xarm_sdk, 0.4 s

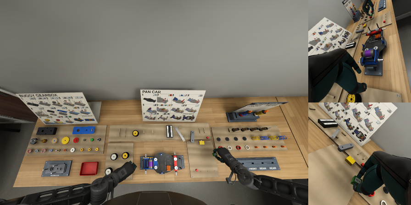R 159 -418 62, 0 0 -100, 97 24 0, 8, tips 15 29 124, 16 59 126, 6 45 63, -10 42 56. L 80 144 111, 0 0 -100, -58 81 0, 17, tips 15 -24 124, 15 -70 125, 6 -43 74, -10 -40 66. Base. Head 0 69. Camera 216 0 888, 36 0 -93, 0 -100 0
right.set_servo_cartesian([159.2, -418.0, 61.9, -179.8, 0.0, 104.2])
right.set_gripper_position(73)
right.move_thumb(15.3, 29.0, 124.2)
right.move_index(15.6, 59.3, 125.8)
right.move_middle(6.4, 45.1, 63.4)
right.move_ring(-9.9, 42.4, 56.1)
left.set_servo_cartesian([80.3, 144.3, 110.8, 179.7, 0.1, -144.6])
left.set_gripper_position(155)
left.move_thumb(14.9, -24.0, 124.2)
left.move_index(15.2, -69.7, 125.4)
left.move_middle(6.2, -43.3, 73.9)
left.move_ring(-9.8, -40.3, 65.8)
base.move(0.0, 0.0, 0.0)
head.move(-0.1, 68.8)

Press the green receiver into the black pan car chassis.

right.set_servo_cartesian([151.8, -330.5, 110.6, -179.8, 0.1, 100.6])
right.set_gripper_position(0)
right.move_thumb(16.2, 38.7, 121.7)
right.move_index(17.6, 50.5, 122.4)
right.move_middle(6.4, 45.2, 63.2)
right.move_ring(-9.8, 42.5, 56.0)
left.set_servo_cartesian([80.4, 144.5, 110.8, 179.6, 0.2, -144.5])
left.move_thumb(15.2, -24.2, 124.4)
left.move_index(15.1, -69.1, 125.3)
left.move_middle(6.1, -43.5, 74.1)
left.move_ring(-9.9, -41.0, 65.0)
head.move(-0.3, 68.8)
